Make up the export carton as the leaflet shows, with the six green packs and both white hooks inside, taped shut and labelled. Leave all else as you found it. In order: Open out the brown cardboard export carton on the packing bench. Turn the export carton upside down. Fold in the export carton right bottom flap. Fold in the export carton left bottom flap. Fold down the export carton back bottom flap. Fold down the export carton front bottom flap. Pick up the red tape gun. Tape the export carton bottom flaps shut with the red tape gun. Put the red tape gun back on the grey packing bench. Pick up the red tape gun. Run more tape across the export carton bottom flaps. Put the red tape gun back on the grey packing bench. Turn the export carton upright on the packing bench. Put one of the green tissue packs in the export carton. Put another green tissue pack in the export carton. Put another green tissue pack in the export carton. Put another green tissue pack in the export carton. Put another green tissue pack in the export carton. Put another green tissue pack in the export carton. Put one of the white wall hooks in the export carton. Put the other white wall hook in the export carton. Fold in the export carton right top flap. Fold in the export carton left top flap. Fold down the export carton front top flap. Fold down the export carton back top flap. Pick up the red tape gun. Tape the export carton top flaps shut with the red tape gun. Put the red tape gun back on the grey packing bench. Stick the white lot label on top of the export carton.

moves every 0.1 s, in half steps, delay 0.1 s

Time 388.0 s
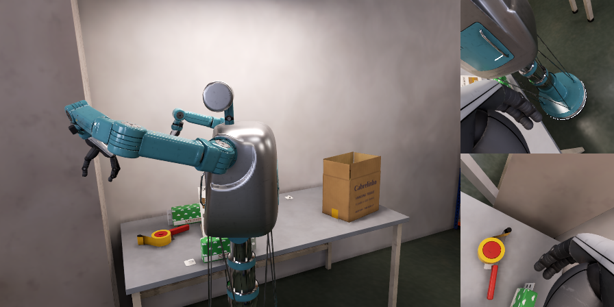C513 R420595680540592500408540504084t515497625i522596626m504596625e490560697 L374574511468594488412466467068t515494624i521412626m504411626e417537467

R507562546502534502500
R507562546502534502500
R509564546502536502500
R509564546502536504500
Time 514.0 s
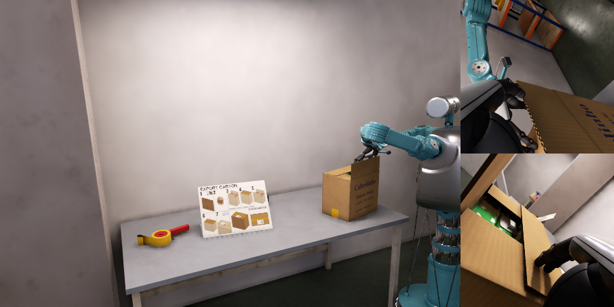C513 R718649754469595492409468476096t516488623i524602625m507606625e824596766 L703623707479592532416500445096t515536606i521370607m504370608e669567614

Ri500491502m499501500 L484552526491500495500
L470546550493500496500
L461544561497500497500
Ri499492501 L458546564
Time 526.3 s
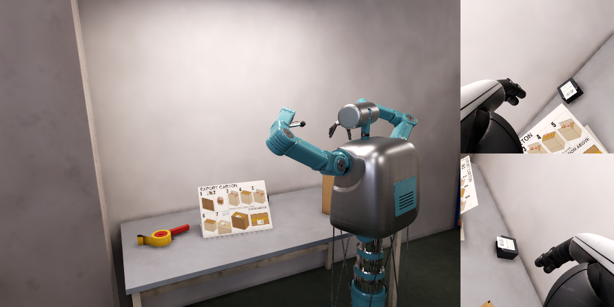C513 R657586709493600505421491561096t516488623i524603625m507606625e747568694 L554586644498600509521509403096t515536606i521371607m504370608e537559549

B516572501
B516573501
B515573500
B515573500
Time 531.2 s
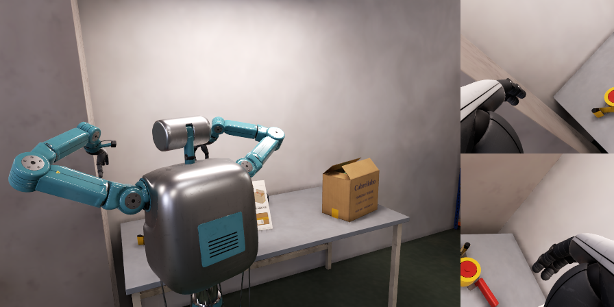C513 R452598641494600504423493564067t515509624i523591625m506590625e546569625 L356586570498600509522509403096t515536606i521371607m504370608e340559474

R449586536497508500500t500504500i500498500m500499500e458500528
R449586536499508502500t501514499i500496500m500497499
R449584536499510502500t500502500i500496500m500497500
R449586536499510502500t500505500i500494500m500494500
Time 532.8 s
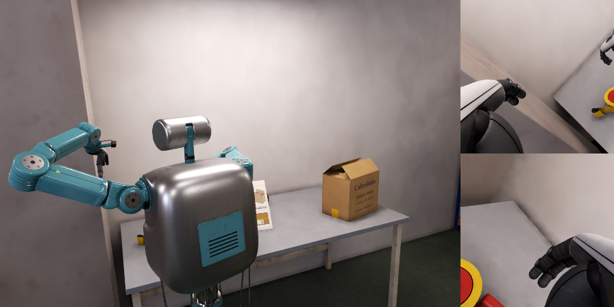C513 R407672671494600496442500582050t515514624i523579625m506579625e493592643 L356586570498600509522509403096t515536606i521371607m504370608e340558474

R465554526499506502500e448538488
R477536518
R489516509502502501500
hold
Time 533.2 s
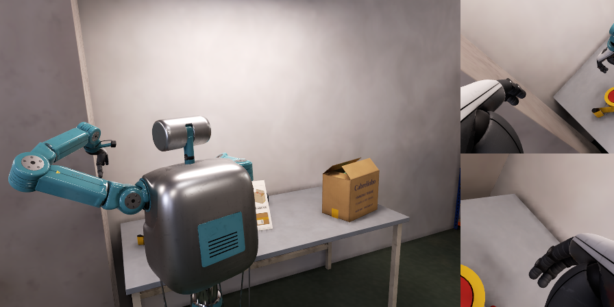C513 R401683675493600495445501584050t515514624i523579625m506579625e482601641 L356586570498600509522509403096t515536606i521371607m504370608e340559474

hold
hold
R499512502
R499530502
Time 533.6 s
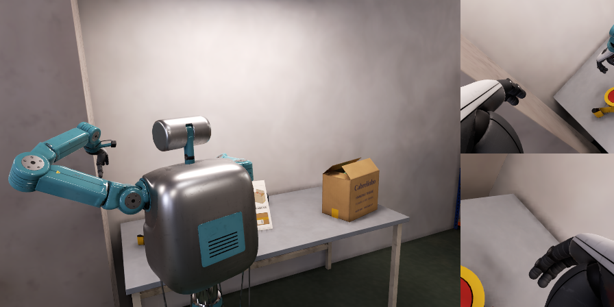C513 R401683675493600495446500584050t515514624i523579625m506579625e481602641 L356586570498600509522509403096t515536606i521371607m504370608e340559474

R500552500
R500568500
R500574500
R500570500e475544479
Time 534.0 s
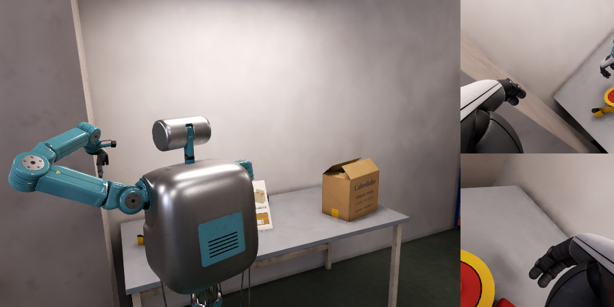C513 R401695675493600495445500584050t515514624i523579625m506579625e479609639 L356586570498600509522509403096t515536606i521371607m504370608e340559474

R500560500e477538481
R500548500e481534482
R500536500
R500522500
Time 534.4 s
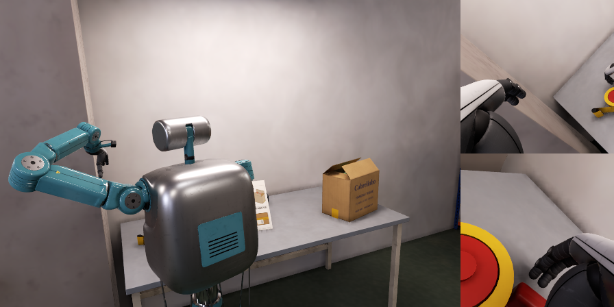C513 R401707675493600495445500584050t515514624i523579625m506579625e474618634 L356586570498600509522509403096t515536606i521371607m504370608e340559474

hold
hold
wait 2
Rt500503500i500497500m500498500
Rt500505500i500495500m500496500
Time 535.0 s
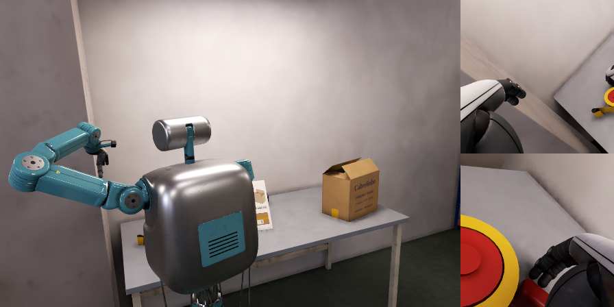C513 R401709675493600495446500584050t515514624i523579625m506579625e473620633 L356586570498600509522509403096t515536606i521371607m504370608e340559474

Ri500495500m500496500
Rt500504500i500495500m500496500
Rt500504500i500495500m500496500
Ri500495500m500496500
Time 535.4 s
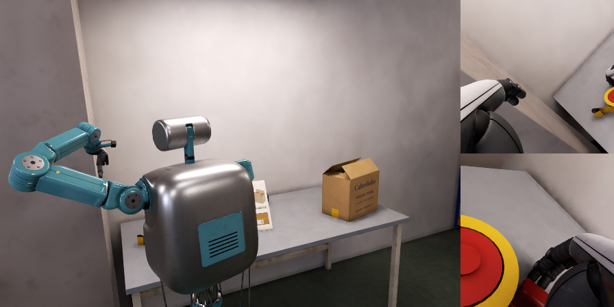C513 R401709675493600495446500584039t515519624i523573625m506574625e473620633 L356586570498600509522509403096t515536606i521371607m504370608e340559474

Rt500503500i500495500m500496500
Rt500503500i500495500m500496500
Rt500503500i500495500m500496500
Rt500503500i500495500m500496500
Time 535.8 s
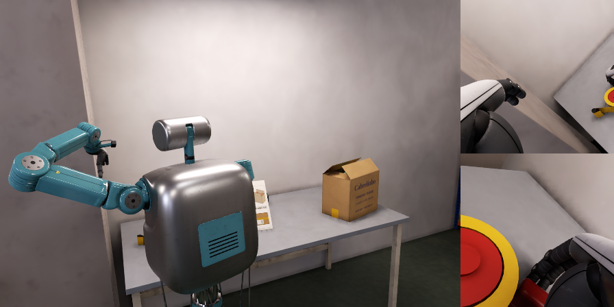C513 R401709675493600495446500584029t515523624i523566625m506569625e473620633 L356586570498600509522509403096t515536606i521371607m504370608e340559474

Rt500503500i500495500m500496500
Rt500504500i500495500m500496500
Ri500495500m500496500
Rt500504500i500500499m500496500
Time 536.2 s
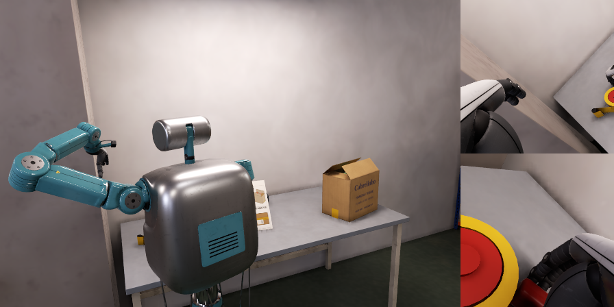C513 R401709675493600495446500584021t515527624i524561626m506564625e473620633 L356586570498600509522509403096t515536606i521371607m504370608e340559474

Rt500499500i500500499m500496500
Rt500501500i500497499m500501500
Rt501510498i499492499m500497499
Rt502520494i498489497m500493496
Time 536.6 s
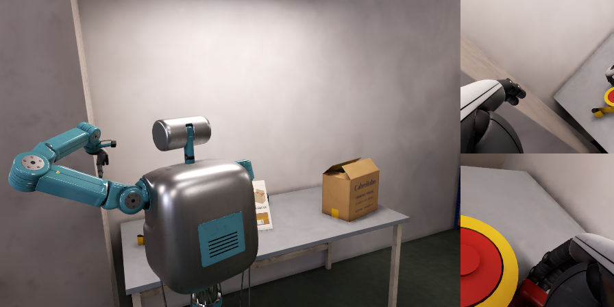C513 R401709675493600495446500584020t515526624i524561625m506562625e473620633 L356586570498600509522509403096t515536606i521371607m504370608e340559474

Rt502525491i498487495m499489495
Rt502524492i498487495
Rt502524492i498486495m499489496
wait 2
R498492499503500497500
R497482497506500490500
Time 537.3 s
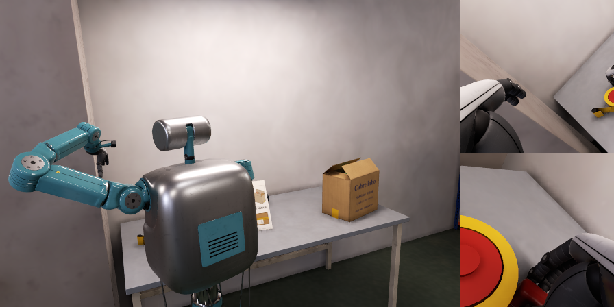C513 R401709675493600495446500584016t515528624i525559626m506560625e473620633 L356586570498600509522509403096t515536606i521371607m504370608e340559474

R493466496511500481500
R491454495515500476500e482474500
R490446494517500473500
R490442494518500469500
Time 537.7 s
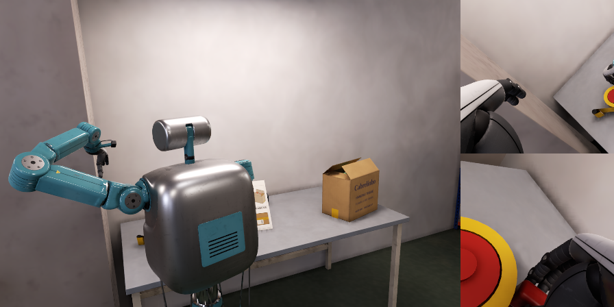C513 R400703675505600503446500584016t515528624i525559625m506560625e470616633 L356586570498600509522509403096t515536606i521371607m504370608e340559474

R488442493518498469500
R488446493518496469500e465482486
R488450490518496469500t503526491m500491496
R486454488520496470500
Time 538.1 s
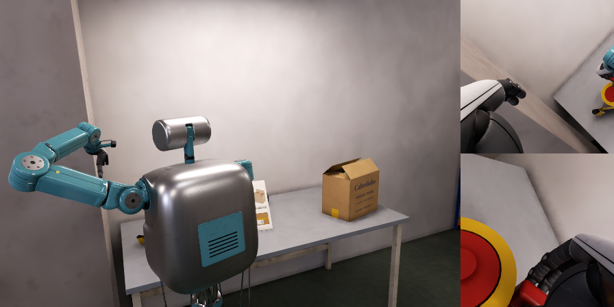C513 R399691674526595518445499583016t515528624i525559625m506559625e463610631 L356586570498600509522509403096t515536606i521371607m504370608e340559474

R485454490520496470500
R485458490520494470500
R485464490520494470500e461508465
R485468490522492471500e465516463
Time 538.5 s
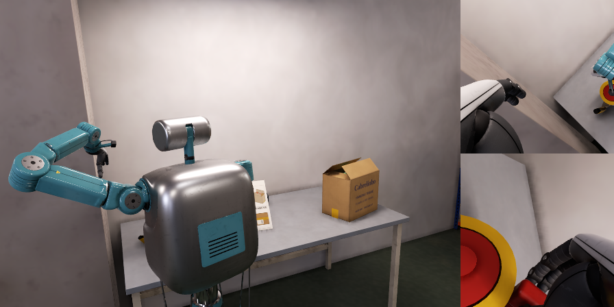C513 R396681672545583533441499581016t516528624i525559625m507559625e454608625 L356586570498600509522509403096t515536606i521371607m504370608e340559474

R486470488522492471500e468518463
R486468488522490471500e470514464
R486466486520488473500e478510474
R486456488522486474500e487500484
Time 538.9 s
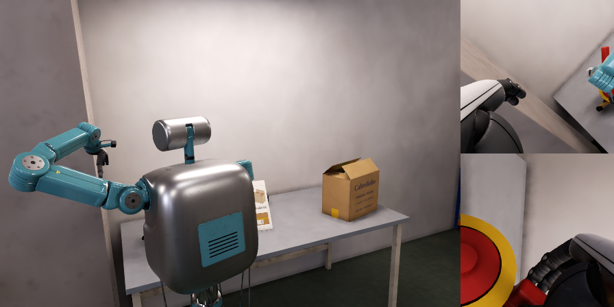C513 R394674671558565549436499577016t517528625i525559625m507559624e447611617 L356586570498600509522509403096t515536606i521371607m504370608e340559474

R487446487522484477500e500494500
R487436487521482478500e508488512
R489426488519480480500e513482522
R491420489518482481500e516480524
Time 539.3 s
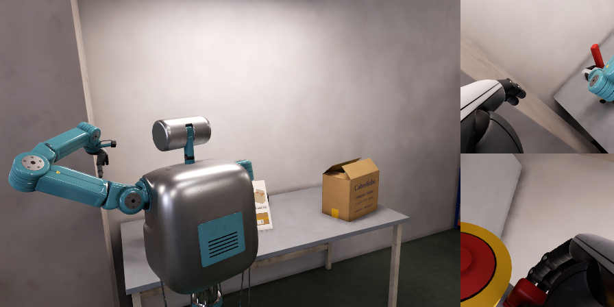C513 R391662669561545565427499569016t518528625i525559626m507559624e446611617 L356586570498600509522509403096t515536606i521371607m504370608e340559474

R492412494514486486500e519482524
R494406495512488489500t499526491m499493497e521484525
R495398493513490490500e520484522
R495396493512490492500e516484518
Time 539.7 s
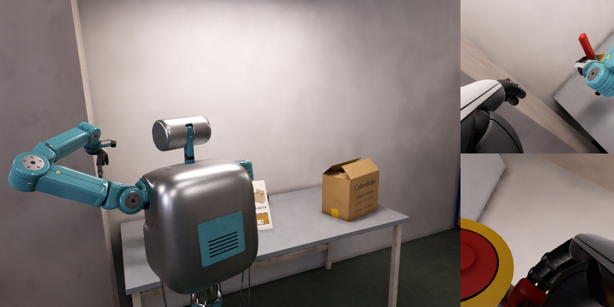C513 R389642667557530577420500559016t518528625i525559626m507559624e451606622 L356586570499600509522509403096t515536606i521371607m504370608e340559474

R495394496512490492500e513470516
R498394496511490491500e513454516
R508396496509492492500e516446518
R518398500507492495500e528444523
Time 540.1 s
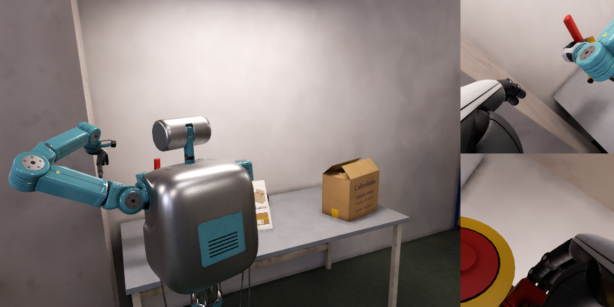C513 R388620667552520583415500553016t517528624i525559626m507559624e454600626 L356586570498600509522509403096t515536606i521371607m504370608e340559474

R531402503504490498500e542446530
R543404505501490498500e550448531
R550406505501492498500e557448529
R552404507501492498500
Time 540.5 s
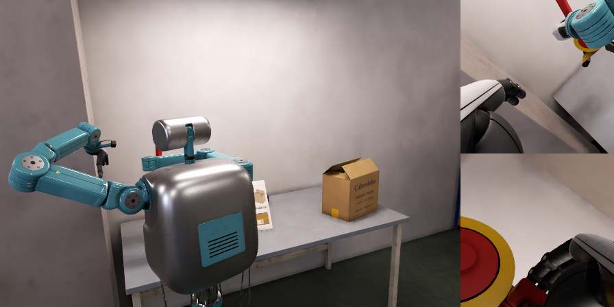C513 R394598667546516587411500546016t517528624i525559626m507559624e462589633 L356586570499600509522509403096t515536606i521371607m504370608e340559474

R552404507500492500500
R552404507500490500500t498526491
R552404507500490500500
R552404507500492500500
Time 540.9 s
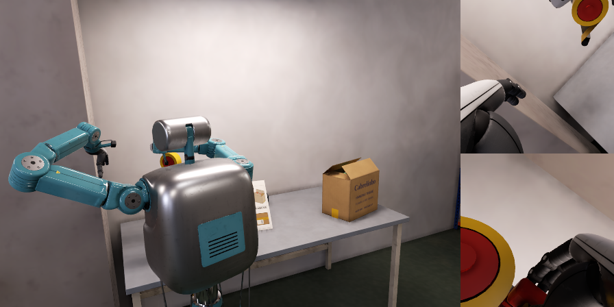C513 R405578669539516591408500540016t517528624i525559626m507559624e475579637 L356586570499600509522509403096t515536606i521371607m504370608e340559474

R552404507500492500500e556454502
R553404505501492498500e555456499
R553406505501490498500
R557412506500490500500
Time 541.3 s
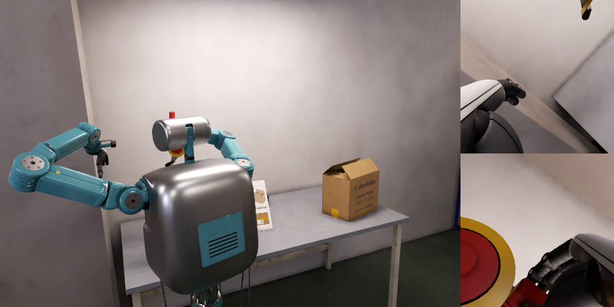C513 R416558671533515593406500533016t516528624i525559626m507559625e487570638 L356586570499600509522509403096t515536606i521371607m504370608e340559474

R568432510500488500500
R580452510500486500500
R593474513500484500500
R605490515501482498500
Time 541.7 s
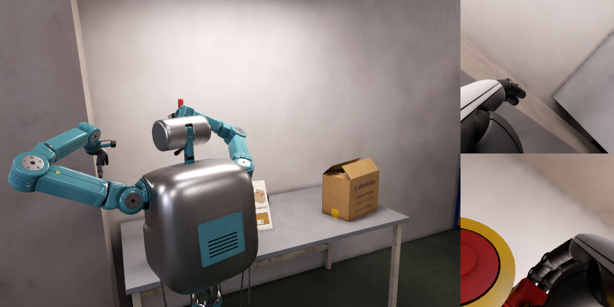C513 R430543673524515596403500524016t516528624i525559626m507559625e502567639 L356586570499600509522509403096t515536606i521371607m504370608e340559474

R609498516500480497500
R609498516498480499500
R608498514500480500500
R608498514500480500500
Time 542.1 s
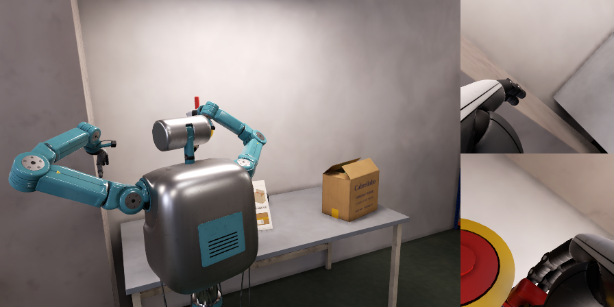C513 R453542676510515598400500510016t516528624i525559626m507560625e527575637 L356586570499600509522509403096t515536606i521371607m504370608e340559474

R605498515500482500500
R595498514500484500500
R570498509500486500500
R545498506498490499500
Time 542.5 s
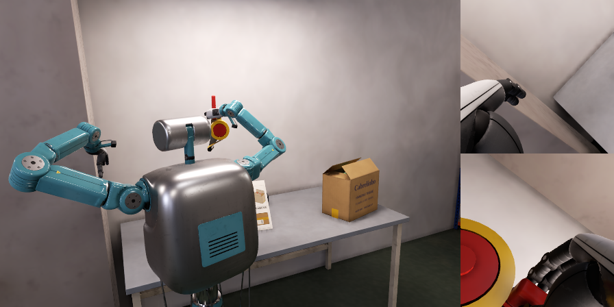C513 R474542680496515599400500496016t516528624i525559626m507560625e549583627 L356586570499600509522509403096t515536606i521371607m504370608e340559474

R522498502
R507498501501500498500
hold
hold
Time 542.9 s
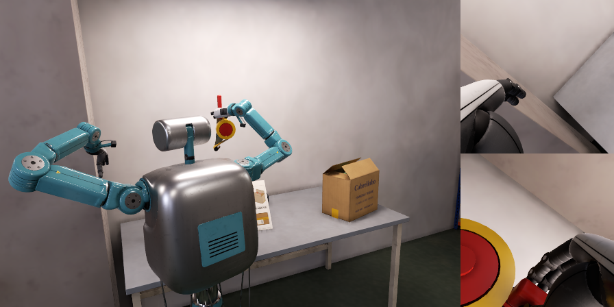C513 R480541681491515599400500491016t516528624i525559626m507560625e553585623 L356586570499600509522509403096t515536606i521371607m504370608e340559474

Lt501500500
Lt516490507i501497499m500499500
Lt548461510i503493496m500496501
Lt564428497i504492494m500485498
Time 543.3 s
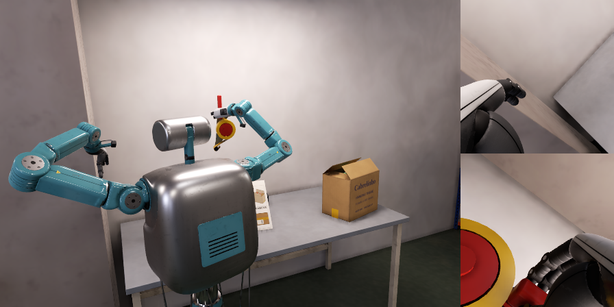C513 R480541681491514599400500491016t516528624i525559626m507560625e553585623 L356586570498600509522509403096t519534608i521370607m504369608e340559474

Lt548404474i504491492m500480494
Lt502402460i503494495m500485494
Lt475430469
Lt474465484i501498498
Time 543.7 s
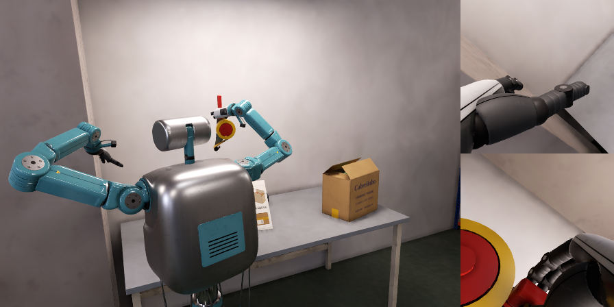C513 R480541681491514599400500491016t516528624i525559626m507560625e553585623 L356586570498600509522509403064t586433590i526359599m504348603e340559474

Lt485489496
Lt491496500i500499499
B498496500
B495490501
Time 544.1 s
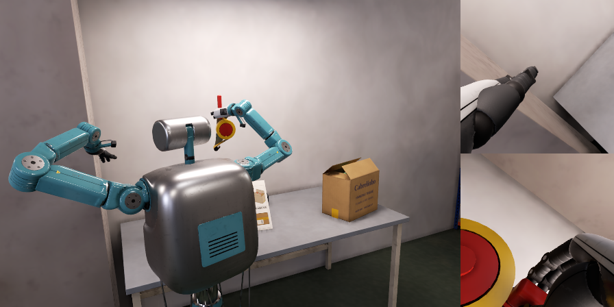C513 R480541681491514599400500491016t516528624i525559626m507560625e553585623 L356586570498600509522509403031t559398574i527357597m504347602e340559474

B492482501
B489475502
R504500501 B485469502
B482463503
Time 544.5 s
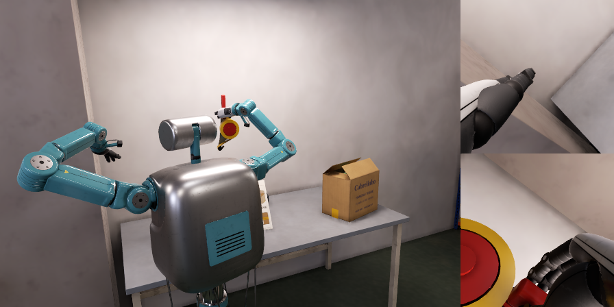C513 R487541682491514599400500491016t516528624i525559626m507560625e561585625 L363586570499600509522509403030t556396575i527357597m504347602e348559475

B480457503
B478452504
B475448504
B474444504
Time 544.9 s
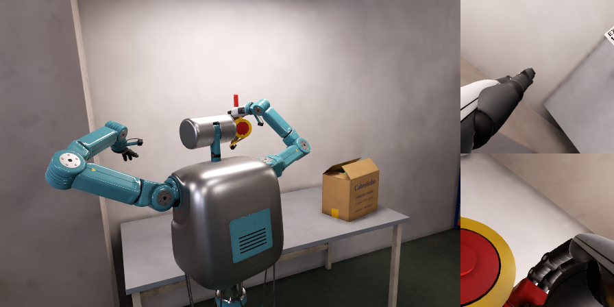C513 R506542685490514598400500490016t516528624i525559626m507560625e580585628 L383586572498600509523509403030t556396575i527357597m504347602e369559477

B473441504
B472439505
B471438505
B470438505
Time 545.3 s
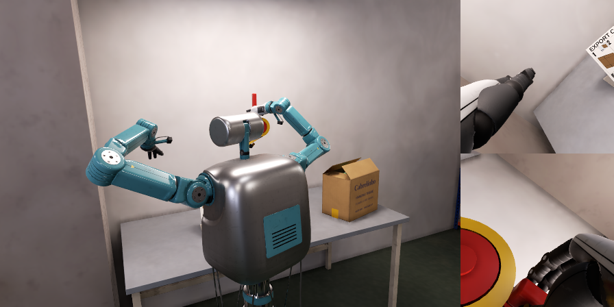C513 R533542690489514598401500489016t516528624i525559626m507560625e607585634 L412586575498600509525509403030t556396575i527357597m504347602e398559480

B470438505
B471439504
B473441504
B474443504
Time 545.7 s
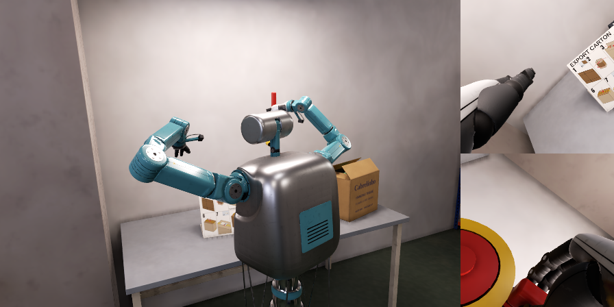C513 R561541695487514598401500487016t516528624i525559626m507560625e636585640 L442586579498600509526509404030t556396575i527357597m504347602e429559483

B475447504
B477451504
B480456504
B482462503
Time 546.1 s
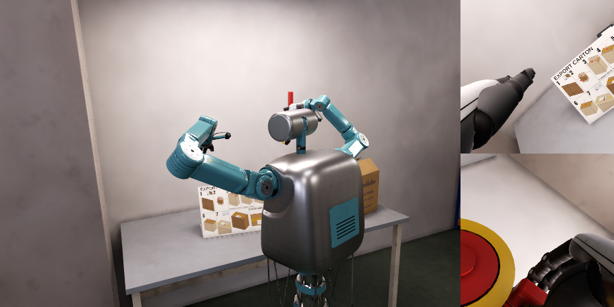C513 R586542700486514598401500486016t516528624i525559626m507560625e661585646 L467586582498600509527509404030t556396575i527357597m504347602e456559486

B485468502
B488474502
B491481502
B494488501
